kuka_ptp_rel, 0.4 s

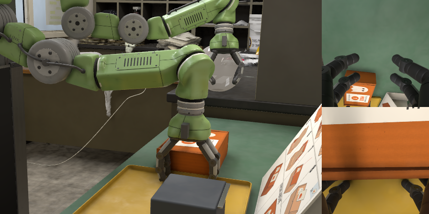R joints -7 -4 56 45 40 -119 51, 528 -142 18, 0 0 -100, 100 -6 0, 92, tips 18 -54 146, 18 55 147, -18 54 147, -18 -54 147. L joints 20 7 67 40 76 -148 -127, 559 303 180, 8 -23 -97, 99 12 5, 53, tips 18 34 146, 18 -34 146, -18 -34 146, -18 35 147. Torso joints 709. Base. Camera 670 -994 369, -23 95 -22, 97 24 3

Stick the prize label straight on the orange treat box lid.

R: PTP_REL {A1 -4.48, A2 1.15, A3 -0.01, A4 -1.69, A5 -0.45, A6 0.85, A7 4.01}
R: GRIP(92.7)
L: PTP_REL {A1 -0.07, A2 -0.08, A3 0.10, A4 0.03, A5 -0.01, A6 -0.03, A7 0.08}
L: GRIP(52.4)
SET_base({forward 0.0, left 0.0, turn_left 0.04})
